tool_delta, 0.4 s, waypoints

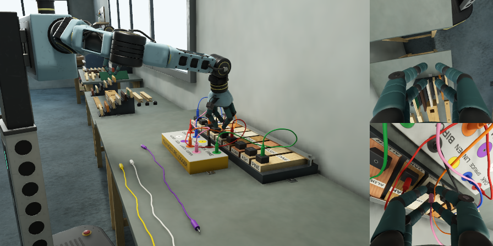R 130 305 1092, 11 95 28, -87 -5 50, 14, tips 19 -15 131, 19 15 131, -19 8 130, -19 -9 130. L -410 191 1768, 1 100 -8, -98 0 -17, 14, tips 19 15 131, 19 -15 131, -19 -15 131, -19 15 131. Base. Camera 419, 0 27 96, 100 2 0

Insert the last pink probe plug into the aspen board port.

R501501504501500500501t500500501i500500500m498489495r500511495 L500500500500500500499t500500500i500499500m500500500r500501500 B500500500
